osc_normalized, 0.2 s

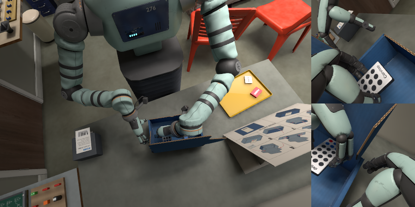R 391 -115 110, 2 28 -96, 99 -16 -3, 81, tips 13 -11 103, 18 89 104, 3 89 105. L 424 -33 97, 0 1 -100, 12 99 1, 38, tips 13 -11 104, 18 -61 105, 3 -62 105. Base. Camera 555 -33 803, -38 -1 -93, 25 96 -11

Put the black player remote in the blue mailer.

[0.000, 0.000, 0.000, 0.000, 0.000, 0.000, -1.00, 0.000, 0.000, 0.000, 0.000, 0.000, 0.000, 0.000, 0.000, 0.000, 0.014, -0.042, -0.208, 0.004, -0.011, -0.016, 0.43, 0.000, 0.000, 0.000, 0.000, 0.000, 0.000, 0.000, 0.000, 0.000, 0.000, 0.000, 0.000]
